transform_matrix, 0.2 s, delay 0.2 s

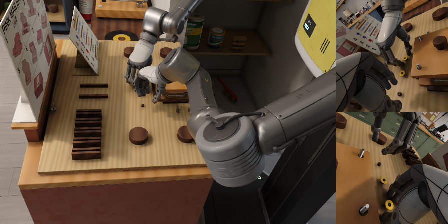R 583 -195 31, 2 3 -100, 48 88 4, 31, tips 15 27 134, 25 74 135, 6 74 135, -11 75 131. L 546 -63 80, 3 -3 -100, -66 75 -4, 31, tips 15 -27 134, 25 -74 135, 7 -74 135, -11 -75 131. Base. Camera 581 695 735, -10 -72 -69, -99 2 11
right matrix: -0.880 0.475 0.019 0.583 0.476 0.879 0.034 -0.195 -0.001 0.039 -0.999 0.031; gripper: 0.031; thumb: 0.015 0.027 0.134; index: 0.025 0.074 0.135; middle: 0.006 0.074 0.135; ring: -0.011 0.075 0.131
left matrix: -0.749 -0.662 0.030 0.546 -0.663 0.748 -0.030 -0.063 -0.002 -0.042 -0.999 0.080; gripper: 0.031; thumb: 0.015 -0.027 0.134; index: 0.025 -0.074 0.135; middle: 0.007 -0.074 0.135; ring: -0.011 -0.075 0.131
base: 0.000 0.000 0.000

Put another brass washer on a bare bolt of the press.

right matrix: -0.880 0.475 0.020 0.583 0.476 0.879 0.036 -0.195 0.000 0.041 -0.999 0.029; gripper: 0.021; thumb: 0.016 0.033 0.134; index: 0.025 0.069 0.135; middle: 0.006 0.068 0.135; ring: -0.011 0.068 0.131
left matrix: -0.749 -0.662 0.029 0.546 -0.663 0.748 -0.030 -0.063 -0.002 -0.042 -0.999 0.080; thumb: 0.015 -0.028 0.134; middle: 0.006 -0.074 0.135; ring: -0.011 -0.074 0.131
